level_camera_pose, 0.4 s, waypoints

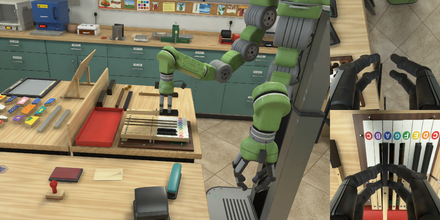R 33 561 1138, 1 100 1, -1 1 -100, 4, tips 19 -9 146, 18 11 145, -18 10 146, -18 -10 146. L 268 505 585, 0 100 0, 99 0 -12, 18, tips 19 17 147, 18 -17 146, -18 -17 146, -18 17 146. Base. Camera 677, 2 45 89, 100 -6 0
R508640535501600501499501400004t500500500i500500500m500500500r500500500 L567626396500600500599500488018t500500500i500500500m500500500r500500500 B500500500

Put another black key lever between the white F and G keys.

R507648523500600499499499400000t500516492i500477489m500476488r500523488 Li500499500r500501500
